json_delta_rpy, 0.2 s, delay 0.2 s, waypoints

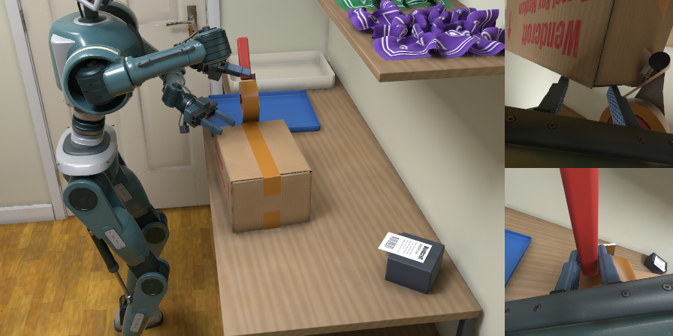R 464 45 1108, 94 -15 -30, 5 -81 59, 25. L 381 -69 987, 72 -64 -26, 66 75 -1, 56. Base. Camera 260 -1674 1828, 11 84 -53, 99 -14 -1

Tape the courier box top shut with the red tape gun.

{"right": {"position": {"x": 2.3, "y": -10.2, "z": 1.1}, "rotation": {"roll": -2.0, "pitch": 0.0, "yaw": -1.2}, "grip": 0.00}, "left": {"position": {"x": 1.7, "y": 0.7, "z": -17.3}, "rotation": {"roll": 1.6, "pitch": 2.9, "yaw": -0.3}}, "base": {"forward": 0.1, "left": -0.2, "turn_left": 0.0}}
